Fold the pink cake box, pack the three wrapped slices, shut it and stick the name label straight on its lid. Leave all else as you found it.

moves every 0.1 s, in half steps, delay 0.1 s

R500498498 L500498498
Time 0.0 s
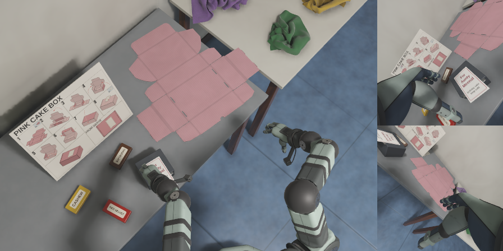C567 R589838377500600501438500579081t513490603i518589604m503590605r489590602e583758307 L481842343500600501561501421080t513510603i518411604m503411605r489410602e499766257

R500492498 L500492498
R500480498e498484502 L500480496e500484502
R501462496e498466502 L500462496e498466502
R501450496e500454500 L500450496e498456502
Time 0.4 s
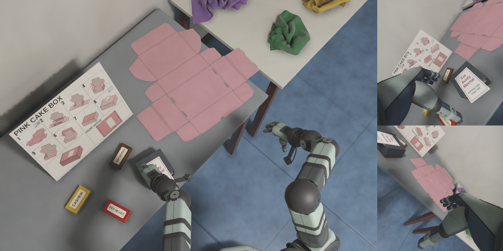C567 R589833377500600500438500578081t513490603i518589604m503590605r489590602e584754306 L481838343500600501561501421080t513510603i518411604m503411605r489410602e500763257

R501450496e500456500 L502450498e500458502
R500454498e498460502 L502454498e500460504
R500468498e497464508 L500468498e497464506
hold
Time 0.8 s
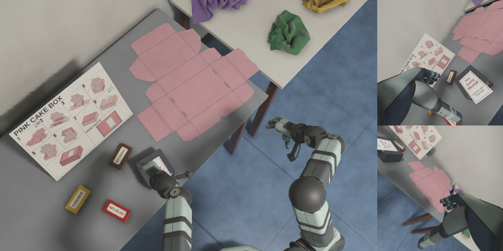C567 R589824377500600500438500578081t513490603i518589604m503590605r489590602e583745306 L481829343500600501561501421080t513510603i518411604m503411605r489410602e500754257

R500498498
hold
hold
hold
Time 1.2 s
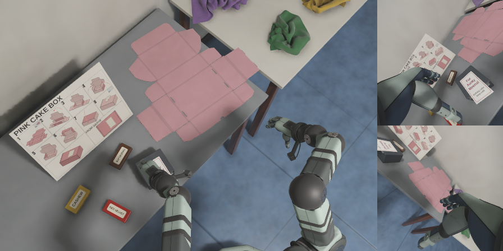C567 R589824377500600500438500579081t513490603i518589604m503590605r489590602e583745307 L481829343500600501561501421080t513510603i518411604m503411605r489410602e499753257

hold
L501502494500502498500
L505512489498506496500
L508526481495512495500e467514496
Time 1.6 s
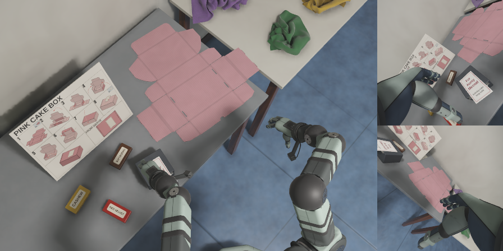C567 R589824377500600500438500579081t513490603i518589604m503590605r489590602e583745307 L481830342501600500559499420080t513510603i518411604m503411605r489410602e498753257

L511538472493518491500e448522490
L514544464491522489500e437530484
L517550456490528487500e429536477
L520550449494532487500e421544468
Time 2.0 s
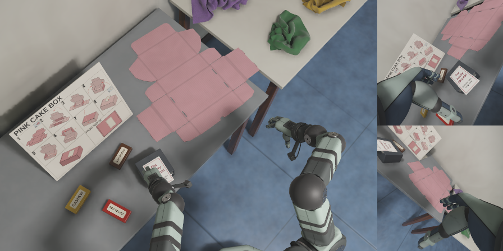C567 R589824377500600500438500579081t513490603i518589604m503590605r489590602e583745307 L484839335508599493545490411080t513510603i518411604m503411605r489410602e486759253

L521546445496536486500e416554460
L521542441500538488500e415564450
L519536439505538489500e418570442
L512528438509538493500e427572435
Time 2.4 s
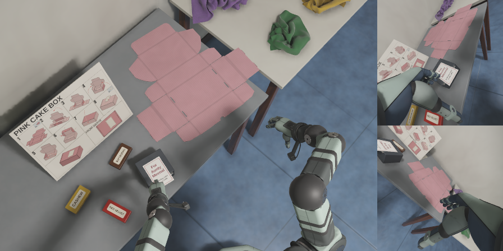C567 R589824377500600500438500579081t513490603i518589604m503590605r489590602e584745307 L489848323514599491520488403080t513510603i518411604m503411605r489410602e469771242

L506520439512536497500e437572429
L500516439514532500500e446572422
L495512442517528504500e458570423
L489508445517522506500e470562423
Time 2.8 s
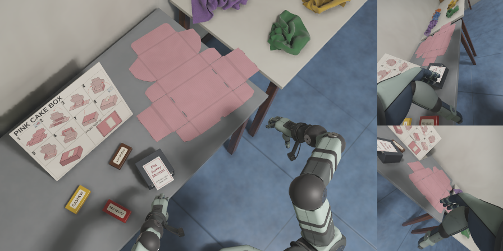C567 R589824377500600500438500579081t513490603i518589604m503590605r489590602e583745307 L489852311512599498496498400080t513510603i518411604m503411605r489410602e458786225

L488506449515518510500e481552432
L487504457511514511500e489542443
L487504463509512511500e494536450
L490502471507508509500e497524462
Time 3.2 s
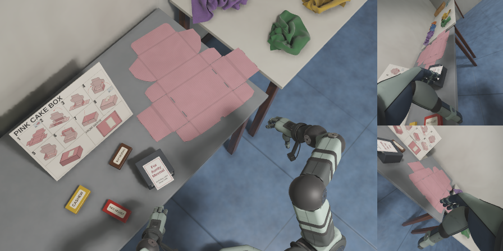C567 R589824376500600500438500579081t513490603i518589604m503590605r489590602e583745307 L486854302504600506485507401080t513510603i518411604m503411605r489410602e456795212

L494502481505506505500e499516476
L499500490
hold
hold
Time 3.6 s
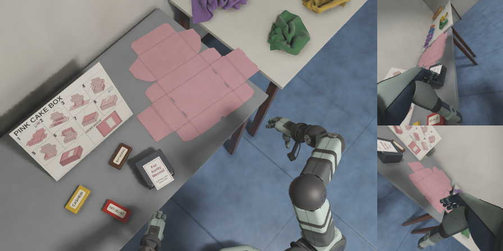C567 R589824377500600500438500579081t513490603i518589604m503590605r489590602e583745307 L485854300502600508482508402080t513510603i518411604m503411605r489410602e456797208

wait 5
L502496498
hold
hold
hold
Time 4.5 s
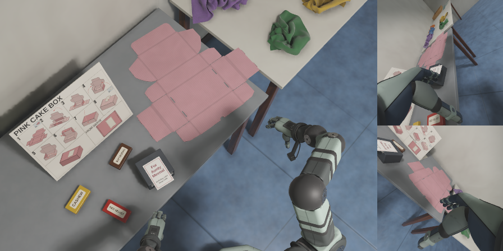C567 R589824377500600500438500579081t513490603i518589604m503590605r489590602e583745307 L485854300502600508482508402080t513510603i518411604m503411605r489410602e456797208

L502500500
R500502500500498500500
R494508501498494498500
R486516502496490499500e505504511
R480522502496488499500e512504515
R474528503496484499500e513504521
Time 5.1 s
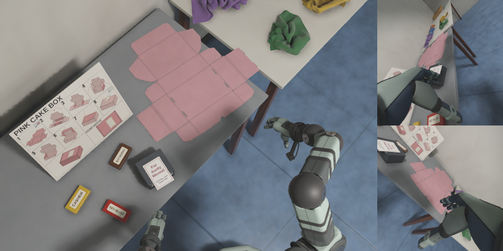C567 R586827377501600498434502575081t513490603i518589604m503590605r489590602e585745309 L485854300502600508482508402080t513510603i518411604m503411605r489410602e456798208

R466532504494480499500e513506527
R456536505492476499500e516508532
R448538505494472501500e518510534
R440538502494470503500e519512536
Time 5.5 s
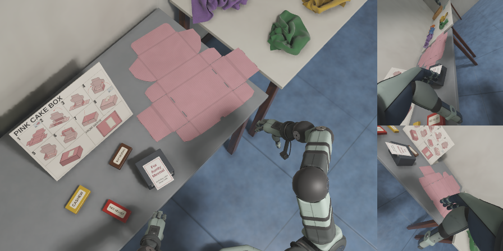C567 R578834378503600494424506564081t513490603i518589604m503590605r489590602e588747315 L485854300502600508482508402080t513510603i518411604m503411605r489410602e456797208

R430536501497468504500e521514540
R421532498497466506500e525516541
R414530493497466510500e528520543
R410528489498468514500e530524545
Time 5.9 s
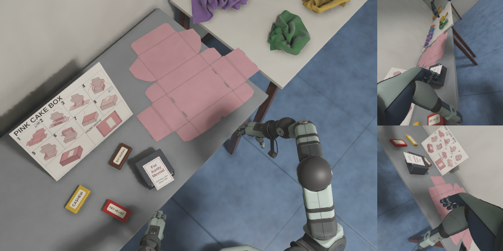C567 R562841377501600491410505544081t513490603i518589604m503590605r489590602e593750323 L485854300502600508482508402080t513510603i518411604m503411605r489410602e456797208

R411530483498472514500e530528547
R414536473496478515500e530532549
R423542461494482515500e531538551
R433548450491486511500e533544552
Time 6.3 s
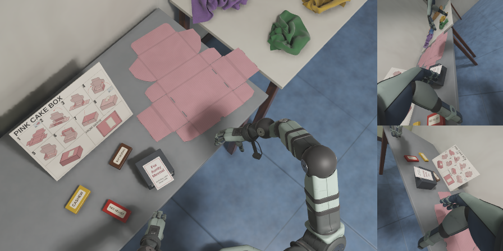C567 R543849373493599488404497526081t513490603i518589604m503590605r489590602e599756333 L485854300502600508482508402080t513510603i518411604m503411605r489410602e456797208

R444554437489490507500e535550552
R454552425489492505500e537554550
R466546420488494503500e536556546
R474534423490492503500e539558541
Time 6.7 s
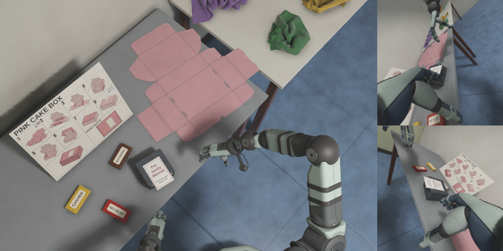C567 R532860359490597479402494520081t513490603i518589604m503590605r489590602e606767344 L485854300502600508482508402080t513510603i518411604m503411605r489410602e456797208

R483522428494492503500e543560537
R490508437496492502500e544558531
R497498448500492502500e543554525
R503490459504492501500e545554521
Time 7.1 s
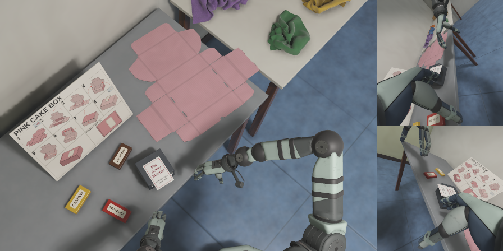C567 R529864345489596474401493515081t513490603i518589604m503590605r489590602e616778351 L485854300502600508482508402080t513510603i518411604m503411605r489410602e456797208

R508484471508492503500e544550515
R516482482510494503500e543544509
R521480491512494500500e545542506
R526480499514496500500e543540503
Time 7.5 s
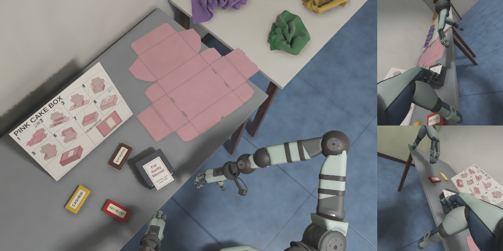C567 R531861339489597479401491510081t513490603i518589604m503590605r489590602e626788353 L485854300502600508482508402080t513510603i518411604m503411605r489410602e456797208

R529480506516498500500e540532499
R530482510516500498500e536526497
R530482512514500498500e532524496
R528486515514500498500e526520495
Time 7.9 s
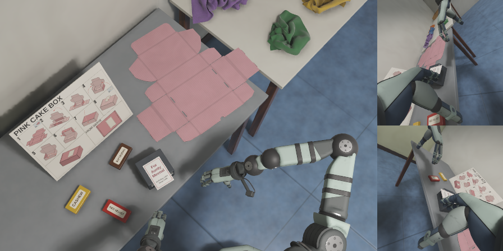C567 R537858342490599490401490508081t513490603i518589604m503590605r489590602e634795353 L485854300502600508482508402080t513510603i518411604m503411605r489410602e456797208

R526488515514500498500e524516495
R524490513512500499500e515512494
R519490510508500497500e512508497
R513494506506500497500e508506499 L502498498
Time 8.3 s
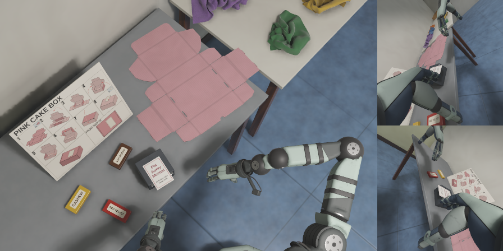C567 R542855345491600499401491507081t513490603i518589604m503590605r489590602e638797351 L485854300502600508482508402080t513510603i518411604m503411605r489410602e456798208

R506496501
R504498500
hold
hold
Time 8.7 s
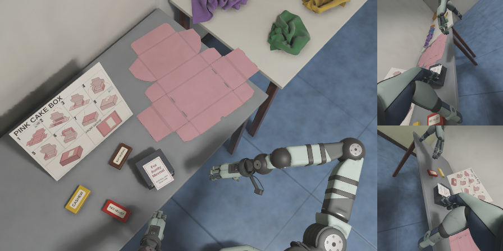C567 R543855346492600500401492507081t513490603i518589604m503590605r489590602e639798351 L485854300502600508482508402080t513510603i518411604m503411605r489410602e456797208

hold
hold
hold
R501498496
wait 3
B502498500
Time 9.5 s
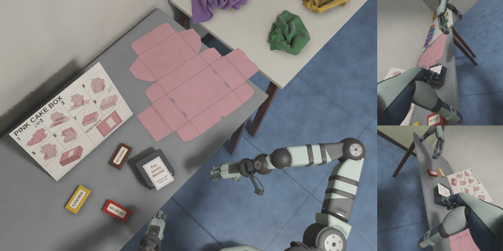C567 R543855346492600500401492507081t513490603i518589604m503590605r489590602e639797351 L485854300502600508482508402080t513510603i518411604m503411605r489410602e456797208

B506493500
B511486500
R502500504 L502500504500500502500 B517478500
B523471500
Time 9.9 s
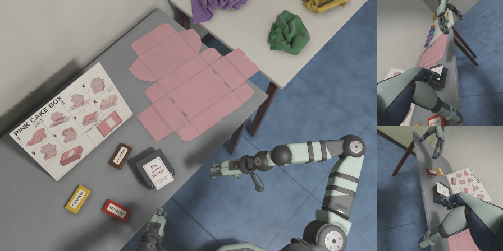C567 R544854352492600501401492507081t513490603i518589604m503590605r489590602e641797358 L486854306502600509482509402080t513510603i518411604m503411605r489410602e457797215

B528464500
B532459500
B535454500
B539450500
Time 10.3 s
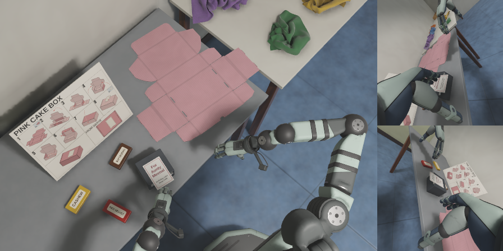C567 R550855373492600500401492507081t513490603i518589604m503590605r489590602e646797379 L491854327501600509482509402080t513510603i518411604m503411605r489410602e462797236

B541448500
B543446500
B544444500
B544443500
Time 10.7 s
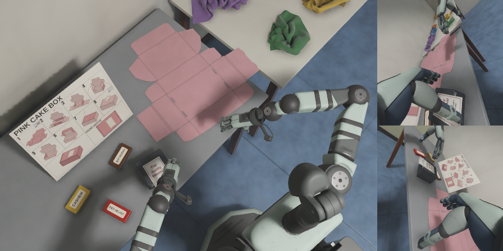C567 R557855401492600500401492507081t513490603i518589604m503590605r489590602e653797406 L498854355501600508482509402080t513510603i518411604m503411605r489410602e469797263

B544444500
B542447500
B540450500
B537453500
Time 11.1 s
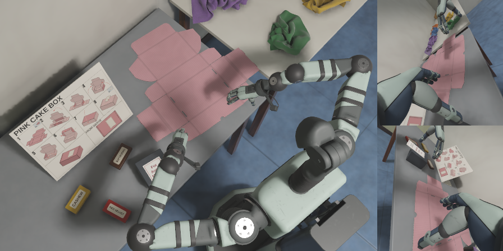C567 R564855430492600500401492507081t513490603i518589604m503590605r489590602e660797435 L506854384501600508482508402080t513510603i518411604m503411605r489410602e476797292

B533458500
B528463500
B524469500
B519476500
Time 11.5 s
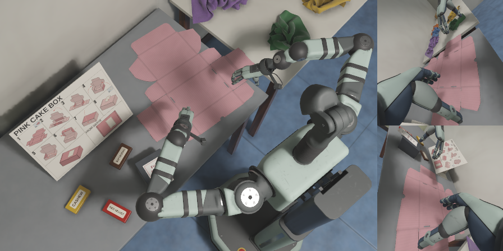C567 R569855449491600500401492507081t513490603i518589604m503590605r489590602e665797454 L511854403501600508482508402080t513510603i518411604m503411605r489410602e482797311

B513483500
B507491500
hold
hold
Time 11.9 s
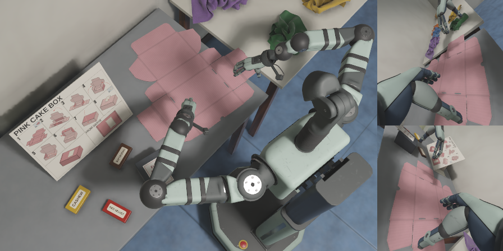C567 R571855455492600500401492507081t513490603i518589604m503590605r489590602e666797460 L512854409501600508482508402080t513510603i518411604m503411605r489410602e483797317

hold
hold
hold
hold
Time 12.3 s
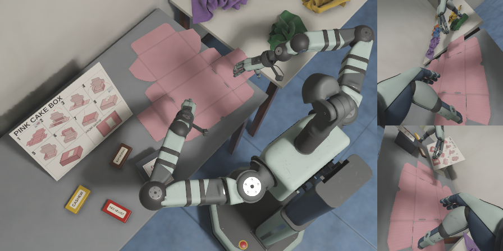C567 R570855455492600500401492507081t513490603i518589604m503590605r489590602e666797460 L512854409501600508482509402080t513510603i518411604m503411605r489410602e483797317

hold
hold
hold
Lt512493502i500495498m500498500
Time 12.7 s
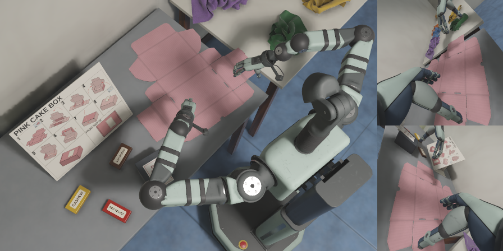C567 R570855455492600500401492507081t513490603i518589604m503590605r489590602e666797460 L512854409501600508482509402080t513510603i518411604m503411605r489410602e483797317

Lt538470498i502485492m500488498r500495498
Lt550444484i503478487m500474491r498486494
Lt537426467i504475481m500468484r497474485
Lt505428460i503482485m500474484r497479487
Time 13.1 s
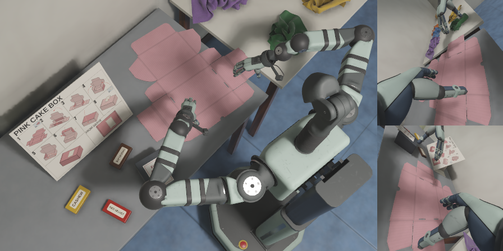C567 R570855455492600500401492507081t513490603i518589604m503590605r489590602e666797460 L512854409501600508482509402061t563463592i520391594m503387598r488396597e483797317

Lt486449469i502490490r497483486
Lt485475484m500494494
Lt489493499i501500499m500503503r499496496
Lt493505509i502508506m500539519r501518513
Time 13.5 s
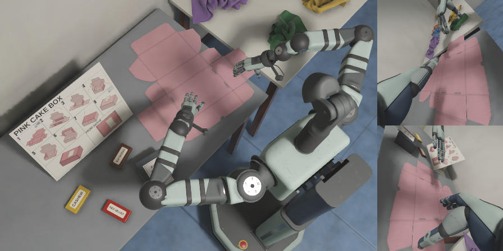C567 R570855455492600500401492507081t513490603i518589604m503590605r489590602e666797460 L512854409501600508482509402023t552415562i522384587m503373588r485380583e483797317

Lt489512514i502513510m501581505r504563515
Lt483516514i502518511m501587467r506586484
Lt480514509i501514507m501556449r505569454
Lt487509504i501508503
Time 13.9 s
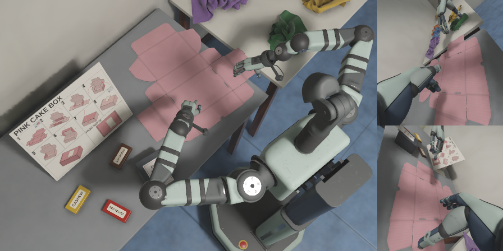C567 R570855455492600500401492507081t513490603i518589604m503590605r489590602e666797460 L512854409501600508482509402000t534429578i524405602m504466570r491465577e483797317

Lt493505501i500504501
Lt499502500i500499499m500500495
R496502500 L496502500t500502500r500499496
R461516513500498498500 L466518514502500500500t500501500
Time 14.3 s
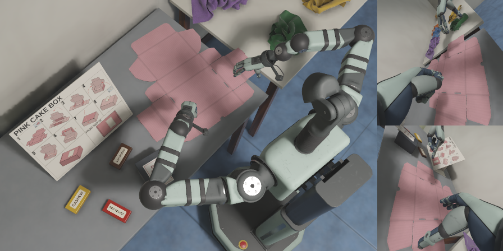C567 R570855455492600500401492507081t513490603i518589604m503590605r489590602e666797460 L512854409501600509482509402000t528434579i523411604m504466554r492469551e483797317

R421532528500496496500 L429540531504498500500t500501500
R396544537499494494500 L405554542504496498500
R394544538 L401556545504498498500i501497498
R401542533502496498500 L405554542506498499500i501497498
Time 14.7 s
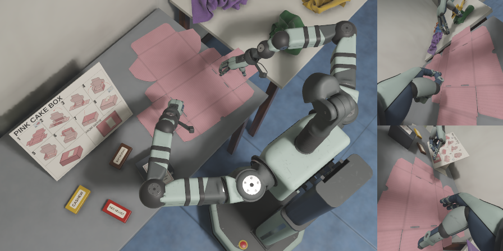C567 R551863462495600499400495504081t513490603i518589604m503590605r489590602e645798465 L494864417502599511484511402000t528434579i523411604m504466554r491469549e482802320

R413542529502496498500e400526505 L408550540506498501500i501497498
R432548523502496498500 L408548540506496501500i500497498
R452558516500498498500 L407552542506496499500i500496498
R473568511 L407552544506496499500
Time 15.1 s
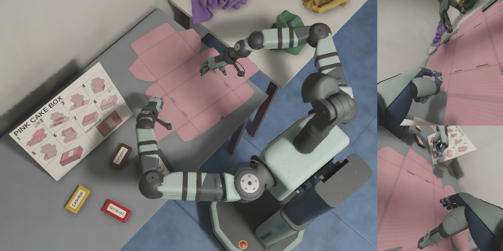C567 R535874466498600500400498501081t513490603i518589604m503590605r489590602e627803465 L473875425503599515486515402000t528435579i524411604m504466554r491469549e481807330

R489576505 L408550542
R500576500 L433548531504498501500i501497498
R502572498 L460548517i501497498
R504546498 L483546506i501497498
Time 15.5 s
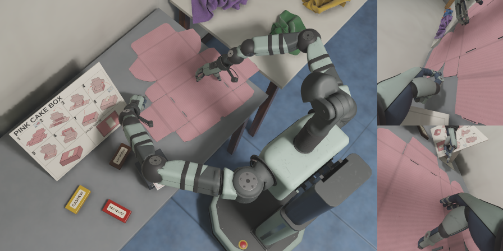C567 R534890467498600500400498501081t513490603i518589604m503590605r489590602e623811464 L458886432503599517487517402000t528435579i524411604m504466554r491469549e483814343

L494542501i500497498
R502500500 L502528498i500497498
Li500497498
L502498500i501496498
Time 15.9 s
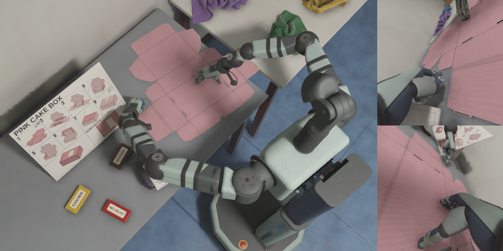C567 R534892467497600500400497501081t513489603i518589604m503590605r489590602e622813464 L457892432502598517487517402000t528435579i524411604m504466554r491469549e484818346

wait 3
R504500500 Li500497498
Li500497498
Li500497498
Li500497498
Li500497498
Li501497498
R504502500 Li501496498
R502508500
R502514500
R504520500
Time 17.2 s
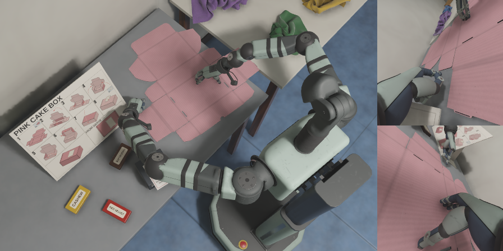C567 R533892467497600500400497501081t513489603i518589604m504590605r489590602e622813464 L457892432502598517487517402000t528435579i524411604m504466554r491469549e484818346

R504524500 Li500497498
R506526499 Li500497498
R506528499t500503501m499501501 Li500497498
R508530499 Li500497498
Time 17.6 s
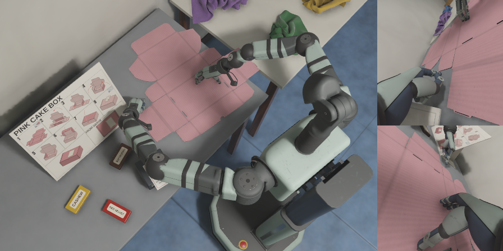C567 R533892467495600501400495501081t513487602i518589604m504588604r489590602e622814464 L457892432502598517487518402000t528435579i524411604m504466554r491469549e485818346

R508532499 Li501497498
Rt500505502m499503502 Li501497498
Rt500506502 Li501496498
Rt500507502
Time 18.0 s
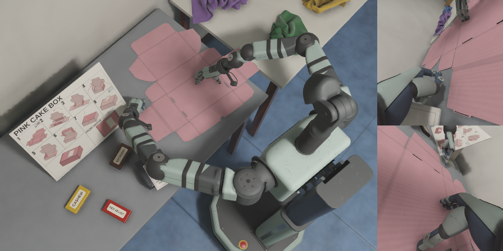C567 R533892467495600501400495501081t513486602i518589604m504588605r489590602e622814464 L458892432502598517487518402000t528435579i524411604m504466554r491469549e485818346

Rm498504501
Rt500508503m498504501
Rm498505501 Li500497498
L500502502i500497498
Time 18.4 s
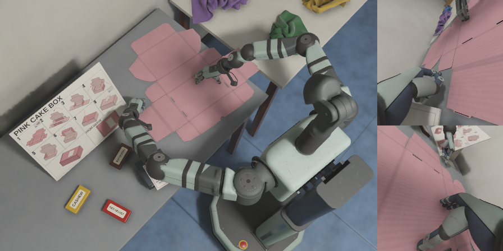C567 R533892467495600501400495501081t513487602i518589604m504588605r489590602e622814464 L458892432502598517487518402000t528435579i524411604m504466554r491469549e485818346

Rt500509503 L500506502i500497498
Rm498506500 L498510502i500497498
R506532499 L498512502i500497498
Rt501509503 L498512502i501497498
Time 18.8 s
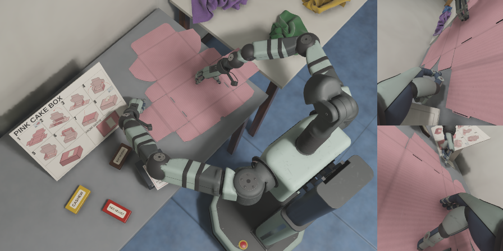C567 R533892467495600501400495501081t513488603i518589604m504588606r489590602e622814464 L458893432502598517487518402000t528435579i524411604m504466554r491469549e485819347

Rm498506500 L498512502i501496498
R506530499t501510503 L500510502
L500512502
Rm497506500 L498500500i500497497
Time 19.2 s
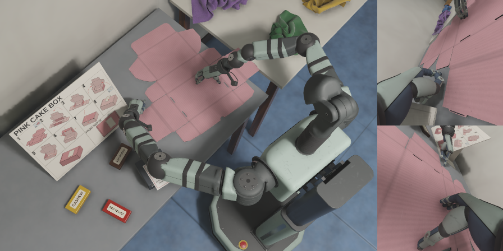C567 R533892467495600501400495501081t513489603i518589604m504589606r489590602e622814464 L458895432502598518487518402000t528435579i524410604m504466554r491469549e485821348

Li500497497
Rm497506500
Rt500510503 L500502502i500498499
Rm497506499
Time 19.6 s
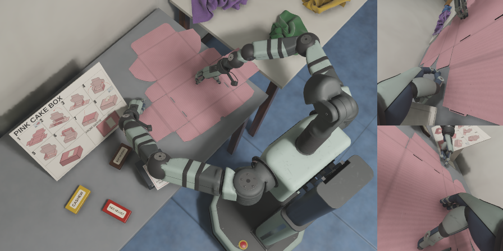C567 R533892467495600501400495501081t513489603i518589604m503590605r489590602e622814464 L457895432502598517487517402000t528435579i524407601m504466554r491469549e485820347

Li500500501
L498502502
Rt500511503m499503500 L500506502
Rm499502501 L500508502i500501500
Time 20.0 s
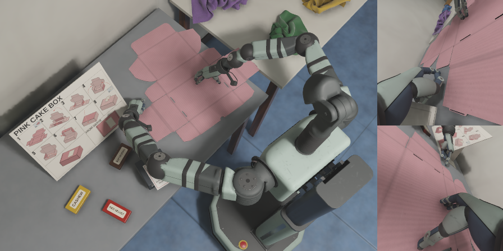C567 R533893467496600501400496501081t513488603i518589604m502593604r489590602e622814464 L457895432502598517487518402000t528435579i524407602m504466554r491469549e485820347

Rm500501501 L500510504i500499500
Rm500500501 L500512504i500500499
Rt500511503m500499501 L500500500i500501500
Rm500498501
